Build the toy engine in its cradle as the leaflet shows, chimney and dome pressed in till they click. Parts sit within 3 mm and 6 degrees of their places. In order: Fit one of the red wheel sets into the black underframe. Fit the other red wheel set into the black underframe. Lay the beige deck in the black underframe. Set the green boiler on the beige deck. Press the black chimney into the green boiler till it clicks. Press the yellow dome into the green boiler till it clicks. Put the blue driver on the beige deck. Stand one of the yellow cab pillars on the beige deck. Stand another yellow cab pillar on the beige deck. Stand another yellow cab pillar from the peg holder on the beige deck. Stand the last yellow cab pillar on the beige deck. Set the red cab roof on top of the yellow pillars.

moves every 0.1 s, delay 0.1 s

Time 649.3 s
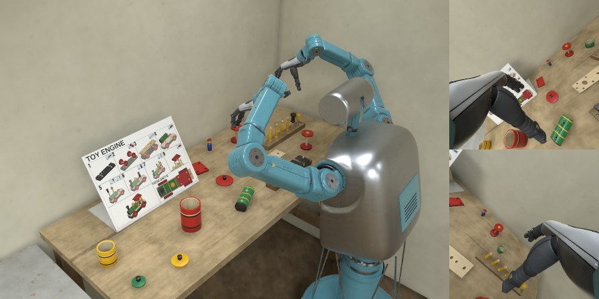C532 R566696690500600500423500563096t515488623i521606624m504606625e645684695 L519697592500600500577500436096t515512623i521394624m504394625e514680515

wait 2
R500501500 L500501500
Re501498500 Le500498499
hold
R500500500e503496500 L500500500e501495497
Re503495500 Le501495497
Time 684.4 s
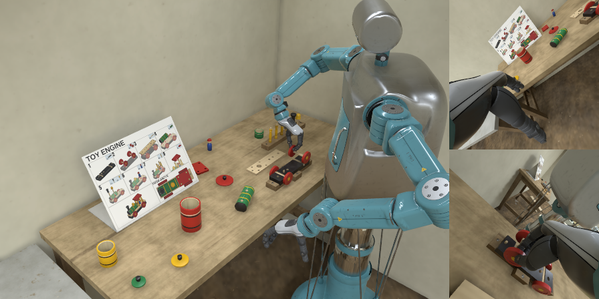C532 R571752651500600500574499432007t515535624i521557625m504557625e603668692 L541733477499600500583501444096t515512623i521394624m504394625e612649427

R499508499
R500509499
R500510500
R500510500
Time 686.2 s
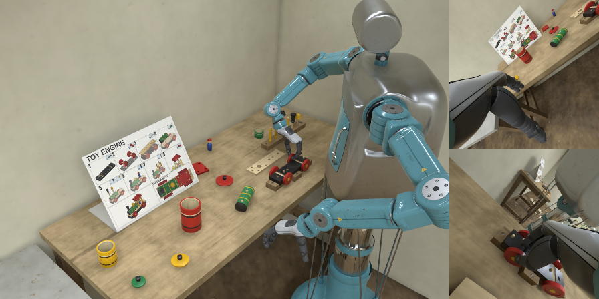C532 R571762650503600497575496433008t516535624i521557625m504558625e600674689 L541733477499600500583501444096t515512623i521394624m504394625e612649427

Rt500499500i500502500m500502500
Rt500498500i500502500m500503500
R500501500t500498500i500503500m500503500
Rt500495500i500506500m500505500
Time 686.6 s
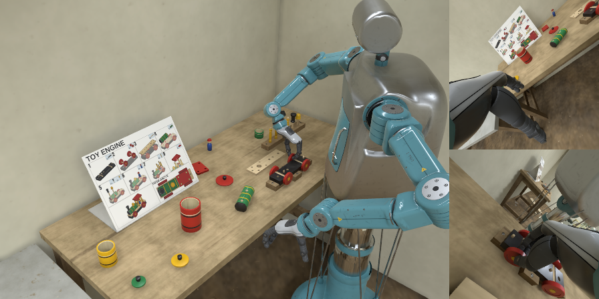C532 R571762650503600497575496433012t515533624i521559626m504560625e600674689 L541733477499600500583501444096t515512623i521394624m504394625e612649427

Rt500496500
Rm500503500
hold
hold
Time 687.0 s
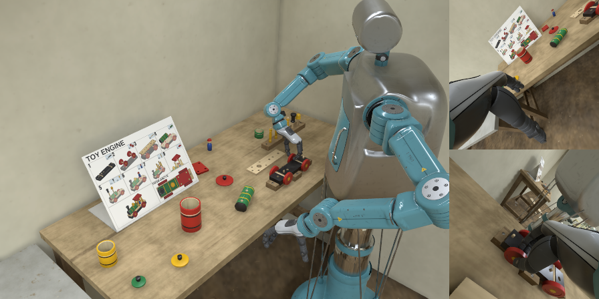C532 R571762650503600497575496433022t515528624i521565626m504565625e600674688 L541733477499600500583501444096t515512623i521394624m504394625e612649427

hold
R500494500
R500488500
R500485500
R500484500
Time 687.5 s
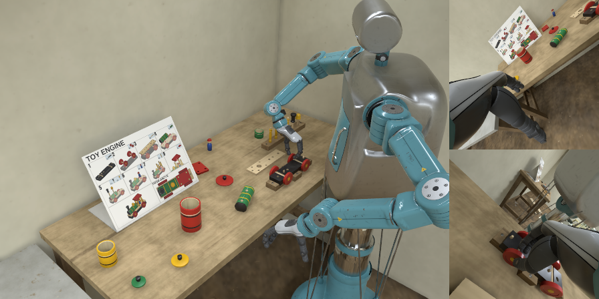C532 R571759650503600497575496433022t515528624i521565626m504565625e601672690 L541733477499600500583501444096t515512623i521394624m504394625e612649427

R500487501
R500491500
R500494500
R500496500
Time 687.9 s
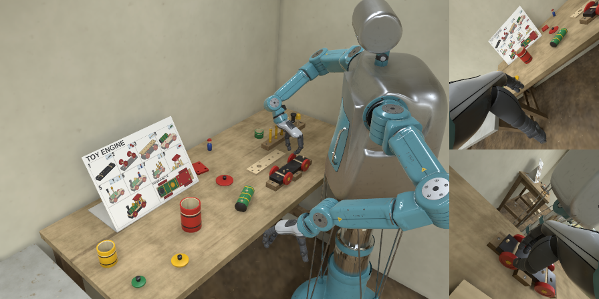C532 R571754650503600497575496434022t515528624i521565626m504565625e602670691 L541733477499600500583501444096t515512623i521394624m504394625e612649427

hold
hold
hold
B500503501
B499512504
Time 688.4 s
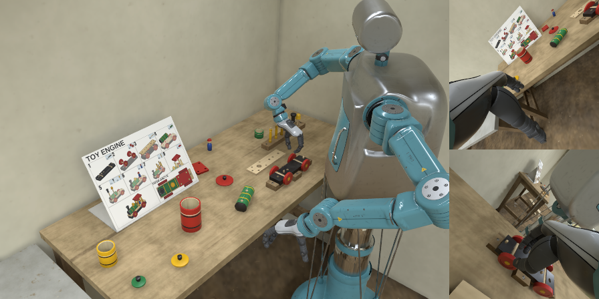C532 R571754650503600497575496433022t515528624i521565626m504565625e602670691 L541733477499600500583501444096t515512623i521394624m504394625e612649427

B499519506
B499516505
hold
hold
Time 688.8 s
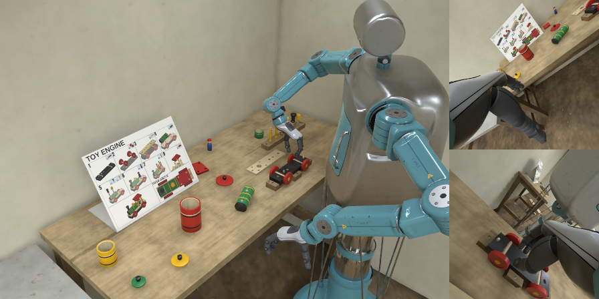C532 R569753642503600498576496435022t515528624i521565626m504565625e600670684 L542733468499600501584501446096t515512623i521394624m504394625e614649421

hold
hold
hold
hold
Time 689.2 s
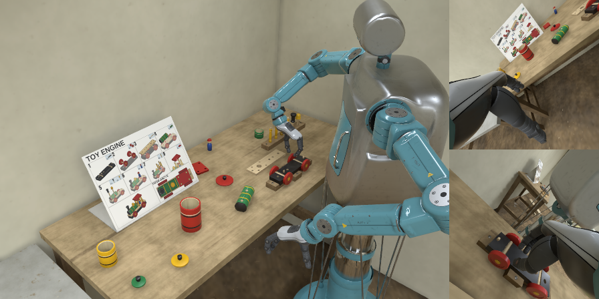C532 R570754643503600497575496434022t515528624i521565626m504565625e600670685 L542733470499600500584501446096t515512623i521394624m504394625e614649421

hold
R494497502t500498500i500501500m500502500
R485495503t500493500i500507500m500508500
R472501506t500488500i500512500m500513500
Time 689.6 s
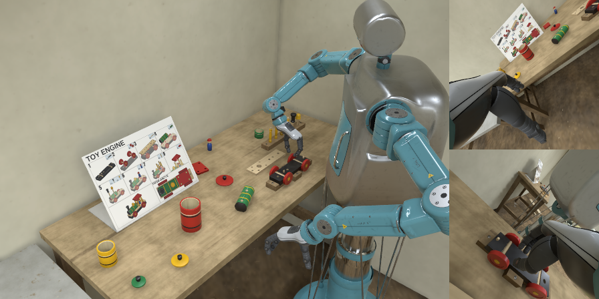C532 R568753644503600497575496434024t515527624i521566626m504566625e598670684 L542733470499600500584501446096t515512623i521394624m504394625e614649421

R462511511501501501500t500484500i500516500m500516500
R457516517501501502500t500482500i500517500m500517500
R458516521502501502500t500484500i500515500m500514500
R467516523t500490500
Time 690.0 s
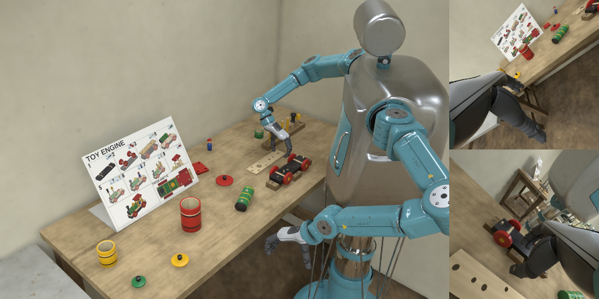C532 R554756648502600498575497434057t515511625i522583626m504584626e590674679 L542733470499600500584501446096t515512623i521394624m504394625e614649421

R478517523502501502500
R489516516
R496514507
R499509501
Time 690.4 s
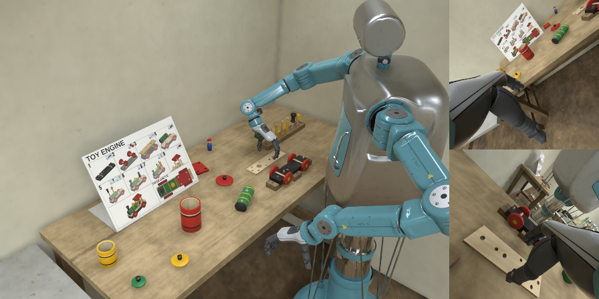C532 R544764657500600499574499433076t515501625i522592626m504592626e582680671 L542733470499600500584501446096t515512623i521394624m504394625e614649421

R500505500
R500503500
hold
hold
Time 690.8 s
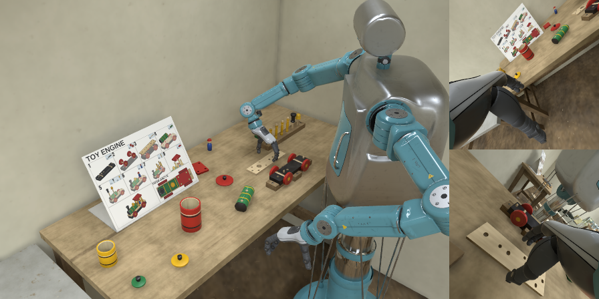C532 R544766657500600500574500433076t515501625i522592626m504592626e581681670 L542733470499600500584501446096t515512623i521394624m504394625e614649421

hold
hold
R500507499
R500514498
R500516498
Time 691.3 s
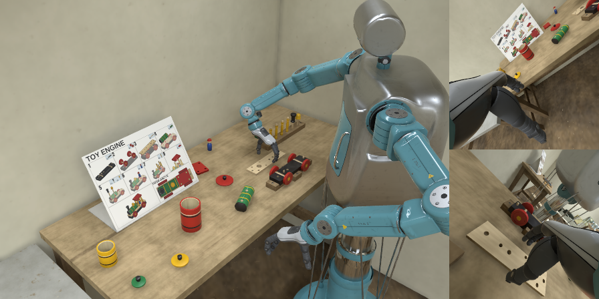C532 R544769657500600500574500433076t515501625i522592626m504592626e580682668 L542733470499600500584501446096t515512623i521394624m504394625e614649421

R500514499
R500509500
R500505501
R500503500
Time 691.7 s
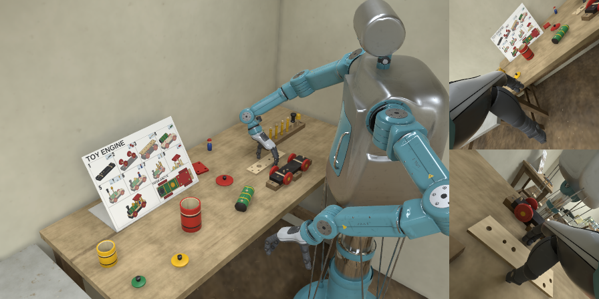C532 R544773656500600500574500433076t515501625i522592626m504592625e579685665 L542733470499600500584501446096t515512623i521394624m504394625e614649421

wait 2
R500501500
Rt500502500i500499500m500497500
Rt500504500i500496500m500495500
Rt500504500
Rt500504500i500496500m500495500
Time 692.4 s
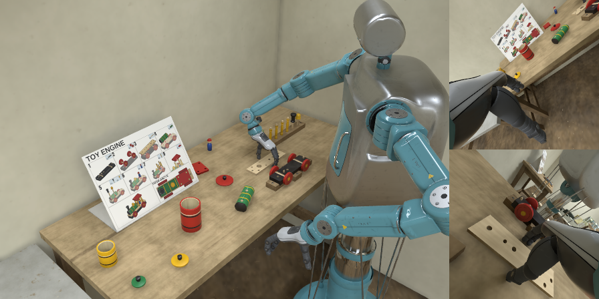C532 R544773656500600499574500433071t515504625i521590626m504590625e579685665 L542733470499600500584501446096t515512623i521394624m504394625e614649421

Rt500504500i500497500m500495500
Rt500504500i500496500m500495500
Rt500504500i500496500m500495500
Rt500504500i500496500m500495501
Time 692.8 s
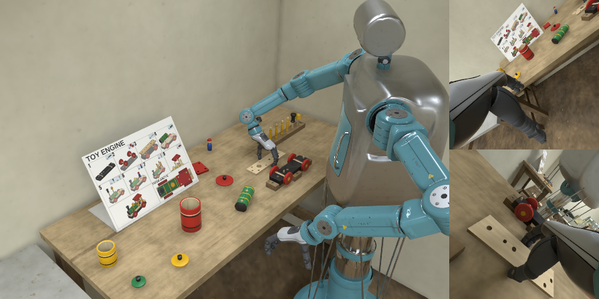C532 R544773656500600500574500433061t515509625i521585626m504585625e579685665 L542733470499600500584501446096t515512623i521394624m504394625e614649421

Rt500504500i500496500m500495501
Rt500504500i500495500m500495500
Rt500504500i500495500m500495500
Rt500499500i500500499m500495500
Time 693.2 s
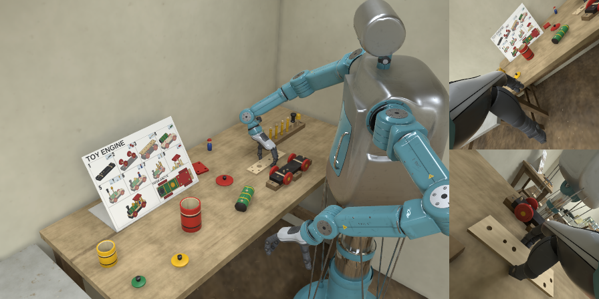C532 R544773656500600499574500433054t515511625i521580626m504580626e579685665 L542733470499600500584501446096t515512623i521394624m504394625e614649421

Rt500505500i500496500m500499500
Rt501516498i499491499m500496499
Rt502526496i499485498m500492498
Rt502527495i499484497m500491498
Rt502527495i500481497m500489498
hold
Rt502527494
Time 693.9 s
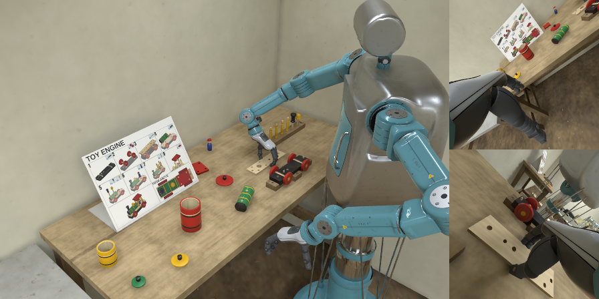C532 R544773656500600500574500433050t515514624i522579625m504579625e579685665 L542733470499600500584501446096t515512623i521394624m504394625e614649421

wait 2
R500493500
R499486500500501500500e503489511
R495482500500507500500
R490482499500513500500
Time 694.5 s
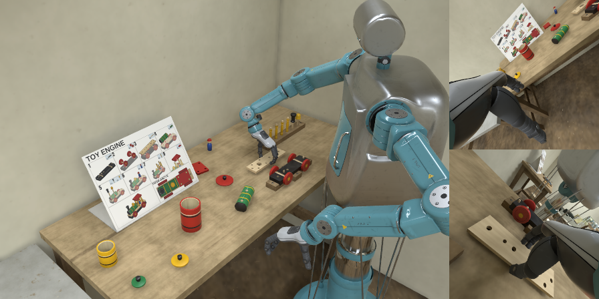C532 R543769656500600500571500430050t515514624i522579626m504579625e580681668 L542733470499600500584501446096t515512623i521394624m504394625e614649421

R484481497500516500500
R480480494500518500500
R478480493500519500500
R478480492499519500500
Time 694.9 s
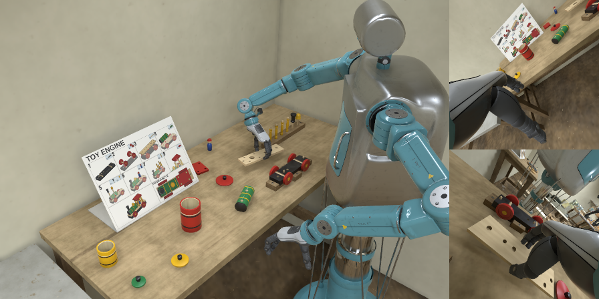C532 R535760654500600500551500414050t515514624i522579626m504579625e580679670 L542733470499600500584501446096t515512623i521394624m504394625e614649421

R478481492499519500500
R478481492500519500500
R479482491500518500500
R480483491500518500500
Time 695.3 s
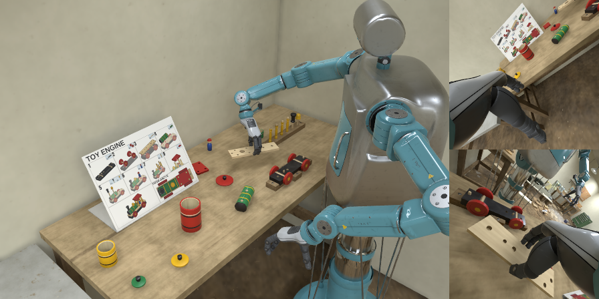C532 R526752650500600500526500403050t515514624i522579626m504579625e580676671 L542733470499600500584501446096t515512623i521394624m504394625e614649421

R482484492500519500500
R483485492500519501500e504492507
R485486492500519501500e505491508
R487486492499519500500
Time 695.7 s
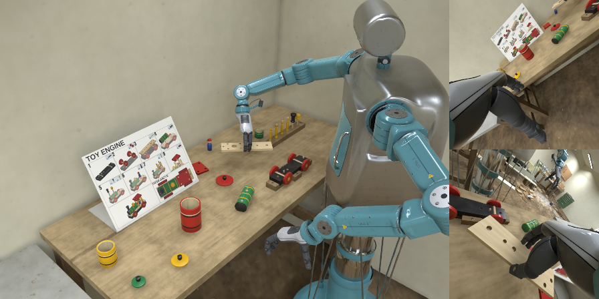C532 R519746647500600500498500400050t515514624i522579626m504579625e581673674 L542733470499600500584501446096t515512623i521394624m504394625e614648421

R489488492499518500500
R489489492500518500500
R491489492500519500500
R493490492500519501500
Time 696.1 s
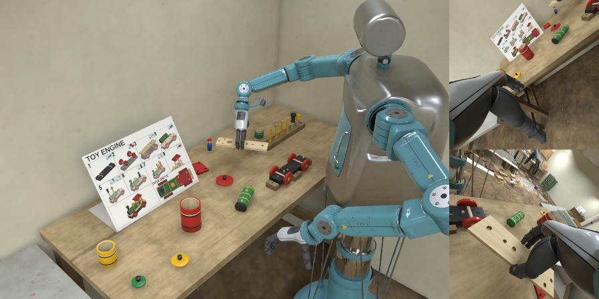C532 R514741643500600500471500404050t515514624i522579626m504579625e584671677 L542733470499600500584501446096t515512623i521394624m504394625e614648421

R495492494500519500500
R497493494500519500500
R498493493500518500500
R500494493500518500500
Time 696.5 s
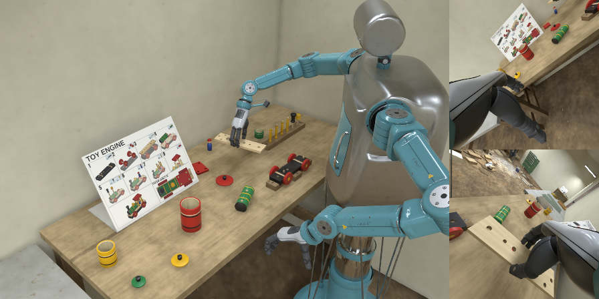C532 R513738641500600500448500414050t515514624i522579626m504579625e587669680 L542733470499600500584501446096t515512623i521394624m504394625e614648421

R502495493500519500500
R504496494500519500500
R506496494499519500500e509490507
R507497494499519500500
